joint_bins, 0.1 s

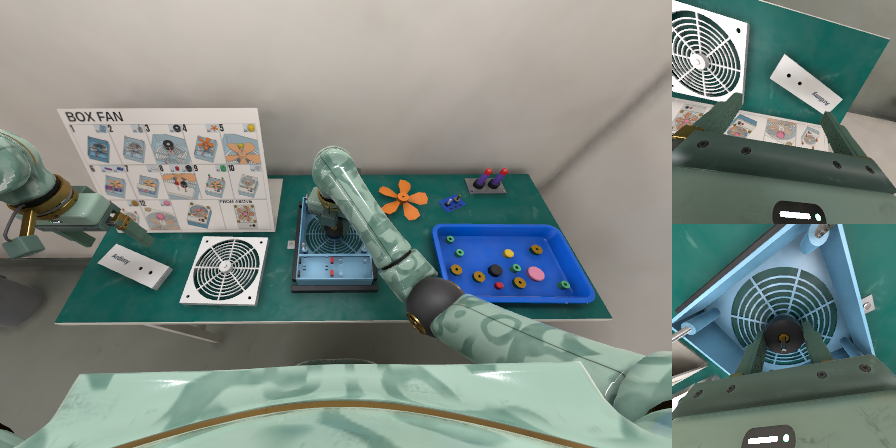R joints 37 -12 -32 82 63 -144 111, 471 -5 34, 1 0 -100, -33 -94 0, 49. L joints 45 84 -46 116 112 -100 60, 387 430 142, 0 0 -100, 2 100 0, 110. Torso joints 293. Base. Camera 153 -1 563, 53 -1 -85, -2 -100 0

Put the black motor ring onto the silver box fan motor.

125 124 133 128 120 128 168 102 128 128 128 128 128 128 128 255 128 128 128 128
